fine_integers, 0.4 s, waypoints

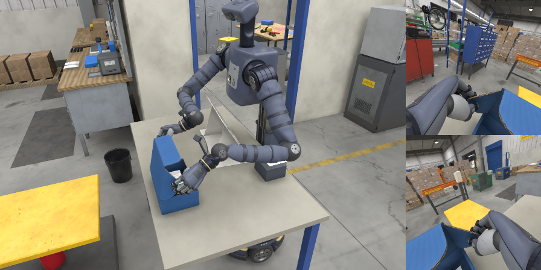R 545 113 995, 63 43 -65, 60 -80 7, 0, tips 15 41 123, 20 51 124, 3 55 125, -13 50 121, -27 52 109. L 537 428 997, 65 -39 -65, -57 -82 -8, 0, tips 15 -41 123, 21 -52 124, 3 -55 125, -12 -55 120, -27 -52 109. Base. Camera 634 1272 1720, -22 -83 -51, -96 28 -5
54467,11251,99469,-25230,-8896,-11978,0,1506,4087,12288,2047,5140,12427,293,5515,12535,-1298,5029,12136,-2741,5167,10922,53737,42793,99674,25546,-8525,12202,0,1536,-4112,12257,2122,-5152,12433,268,-5549,12497,-1188,-5507,12029,-2719,-5172,10950,0,0,0

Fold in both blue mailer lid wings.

53125,14524,99108,-25302,-8569,-12054,54,2062,7826,10004,1947,2840,11127,501,4243,11878,-1216,4829,12099,-2745,5219,10917,52535,39432,99316,25626,-8213,12237,0,2157,-7832,9903,1899,-2774,11067,469,-4082,11711,-1168,-5288,12000,-2724,-5166,10950,-7,6,-1
